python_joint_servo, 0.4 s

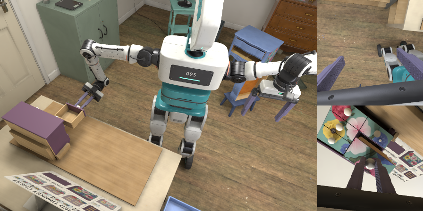R joints 21 90 -125 97 104 105 150, 222 -601 131, 97 -26 -1, 23 86 -45, 23. L joints 157 56 -119 104 -50 109 -135, 340 299 467, 0 0 -100, 0 -100 0, 128. Torso joints 400. Base. Camera 944 -82 1106, -65 -4 -75, -16 98 8
right.servo_j([0.373, 1.568, -2.189, 1.689, 1.809, 1.831, 2.619])
right.gripper.move(0.023)
left.servo_j([2.734, 0.974, -2.084, 1.810, -0.864, 1.908, -2.349])
left.gripper.move(0.128)
torso.move(0.400)
base.move(0.000, 0.000, 0.000)

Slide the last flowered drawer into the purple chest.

right.servo_j([0.398, 1.568, -2.151, 1.622, 1.821, 1.760, 2.648])
right.gripper.move(0.000)
